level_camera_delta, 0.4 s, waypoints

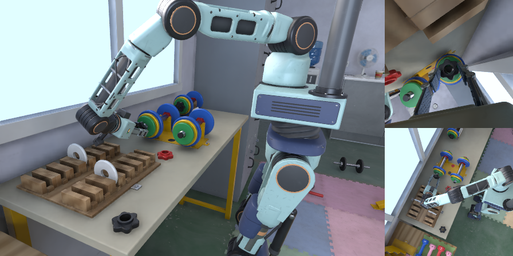R -198 305 885, 23 38 89, -87 -34 37, 52. Base. Camera 377, 2 31 95, 100 -5 0

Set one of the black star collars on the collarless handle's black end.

R507500511500500501483 B500500500
